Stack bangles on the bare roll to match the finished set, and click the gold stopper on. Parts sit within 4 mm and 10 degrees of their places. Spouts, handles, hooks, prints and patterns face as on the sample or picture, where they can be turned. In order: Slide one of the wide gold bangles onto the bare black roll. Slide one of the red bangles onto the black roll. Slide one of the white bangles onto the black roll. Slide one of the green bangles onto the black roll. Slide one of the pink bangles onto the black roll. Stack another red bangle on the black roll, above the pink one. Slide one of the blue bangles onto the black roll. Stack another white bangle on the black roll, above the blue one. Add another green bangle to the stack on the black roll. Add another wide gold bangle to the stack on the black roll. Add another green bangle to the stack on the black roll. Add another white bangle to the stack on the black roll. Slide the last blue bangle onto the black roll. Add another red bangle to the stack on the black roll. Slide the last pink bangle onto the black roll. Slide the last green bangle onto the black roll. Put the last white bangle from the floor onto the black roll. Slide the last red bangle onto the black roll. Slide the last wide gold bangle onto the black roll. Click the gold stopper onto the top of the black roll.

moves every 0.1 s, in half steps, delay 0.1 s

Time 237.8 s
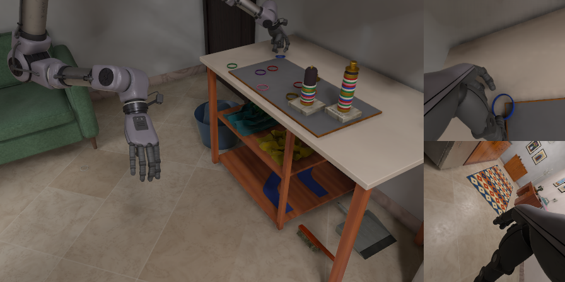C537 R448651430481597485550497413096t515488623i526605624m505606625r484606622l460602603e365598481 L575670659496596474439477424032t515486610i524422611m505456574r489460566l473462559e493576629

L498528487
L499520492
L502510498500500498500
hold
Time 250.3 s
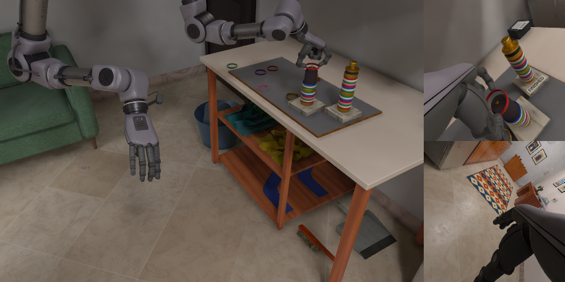C537 R448651430481597485550497413096t515488623i526605624m505606625r484606622l460602603e365598481 L581633536500600500404500472028t515483608i524424609m505456567r488459560l473461555e484602560

L500510502486500498500
L499516504474500495500
L499518504467500494500
L499520504463500493500
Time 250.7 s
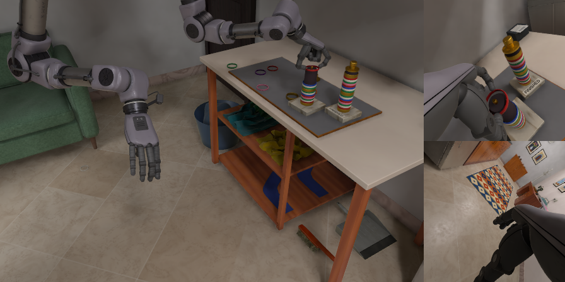C537 R448651429481597485550497413096t515488623i526605624m505606625r484606622l460602603e365598481 L581635536503599487404499472028t515483608i524424609m505456567r488459560l473461555e482603565

L500520502463498493500
L500520502463498493500
L500518502461498493500
L499518504461498493500
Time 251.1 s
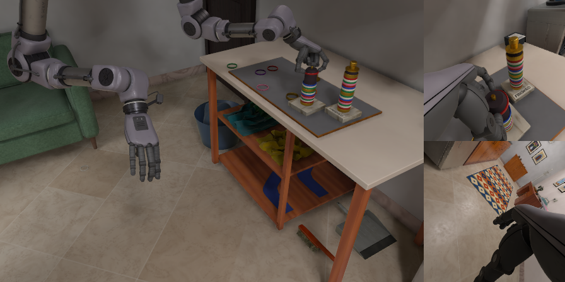C537 R448651429481597485550497413096t515488623i526605624m505606625r484606622l460602603e365598481 L581639535507592461404496472028t515483608i524424609m505456567r488459560l473461555e479604577

L500520502463498491500
L498530502463498493500
L498538500465498494500t501496500i500503500
L500530500476498496500
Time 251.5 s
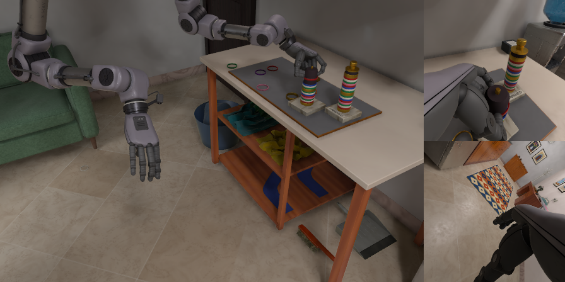C537 R448651430481597485550497413096t515488623i526605624m505606625r484606622l460602603e365598481 L581644535512577438404493472027t515483608i523426609m505456567r488459560l473461555e476603588

L500518500
L500508498t500496499
L500504498
hold
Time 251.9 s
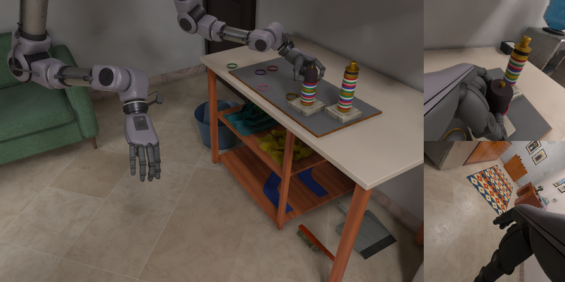C537 R448651430481597485550497413096t515488623i526605624m505606625r484606622l460602603e365598481 L581647534514573433404492472027t516482608i523426610m505456567r488459560l473461555e475603590

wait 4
Lt500498500i500502500
L498504502t501500500i500501500
L491500519t500501500i500499500
L481500541504502501500
L462506566512502502500t499502500i500498500
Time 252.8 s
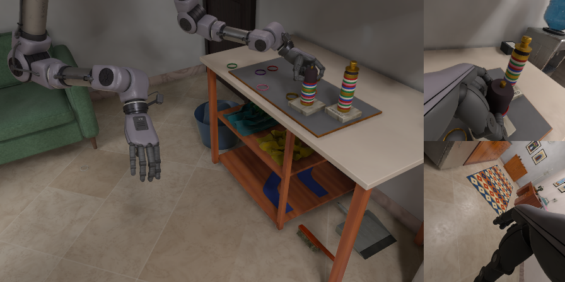C537 R448651429481597485550497413096t515488623i526605624m505606625r484606622l460602603e365598481 L581647536514573433404492472027t516483608i523426610m505456567r488459560l473461555e474603591

L448514576522502504500t499503502i500496502m500500503r500501502l500501502
L439524570532502506500t500503502m500500505r500501504l500501503
L439532560535502506500i500498501m500500505r500501505l500501504
L438536554537502507500m500500504
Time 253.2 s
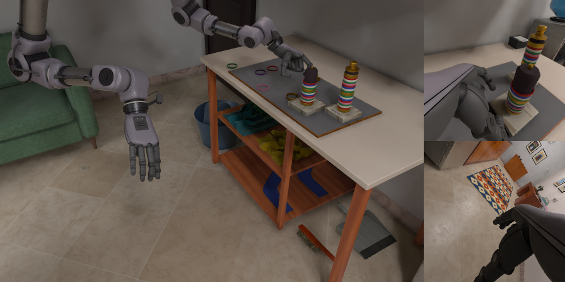C537 R448651430481597485550497413096t515488623i526605624m505606625r484606622l460602603e365598481 L571650551511582444404494472032t515486610i524422611m505456570r489459562l473462556e467600604

L437536556539502507500r500500502l500500502
L435536558539502507500
L435536558539502507500m500500501r500500501
L438538552539500507500
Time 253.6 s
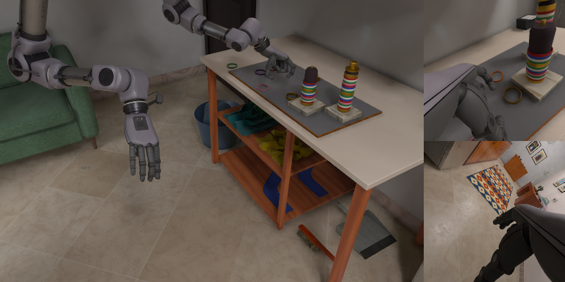C537 R448651430481597485550497413096t515488623i526605624m505606625r484606622l460602603e365598481 L557658564506595469404497472032t515486610i524422611m505456574r489460565l473462559e457598607

L445540547537500507500
L459540535532500506500
L476534522524500504500
L488522510513500504500
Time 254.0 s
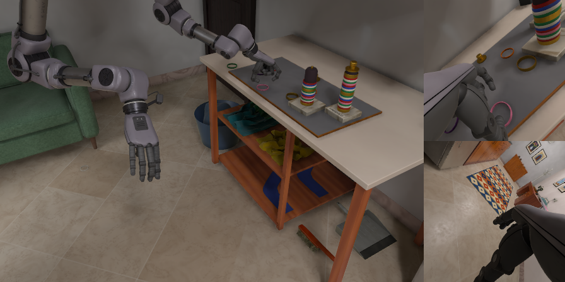C537 R448651430481597485550497413096t515488623i526605624m505606625r484606622l460602603e365598481 L546666575502600494404500472032t515486610i524422611m505456574r489460566l473462559e449599605

hold
hold
hold
L502510498
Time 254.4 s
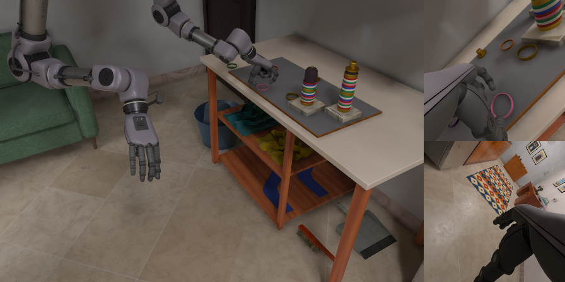C537 R448651430481597485550497413096t515488623i526605624m505606625r484606622l460602603e365598481 L544669576500600500404500472032t515486610i524422611m505456574r489460566l473462559e448599602

L502520498
L502524500500500498500
L502518500
L500512500
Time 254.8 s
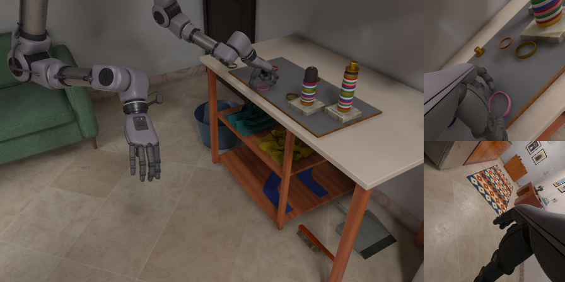C537 R448651430481597485550497413096t515488623i526605624m505606625r484606622l460602603e365598481 L544672576500600500404501472032t515486610i524422611m505456574r489460566l473462559e449600601

hold
Lt500499500
hold
Lt500497498i500501498
L500504502t500495498i500505498
